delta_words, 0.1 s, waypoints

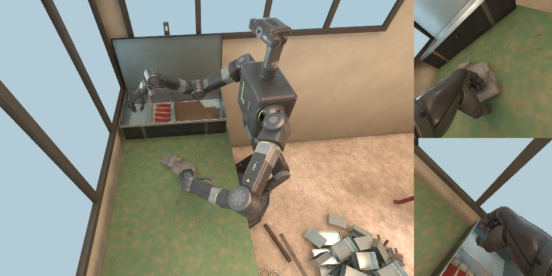R -396 869 935, -7 100 -2, -95 -7 -30, 17, tips 15 31 124, 21 63 125, 4 63 125, -13 63 122, -27 65 110. L -93 1109 602, 0 100 4, 26 4 -97, 44, tips 15 -17 124, 21 -76 125, 4 -76 125, -13 -77 122, -27 -80 110. Base. Camera 1933, 0 77 64, 100 0 0

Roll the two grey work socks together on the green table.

R near 1 tipaway 0 close 1t500499500i500500500m500501500r500500500l499499500 L right 1 down 9 tipaway 0 open 1t500499500i500500500m500500500r500500500l500500500 B500500501
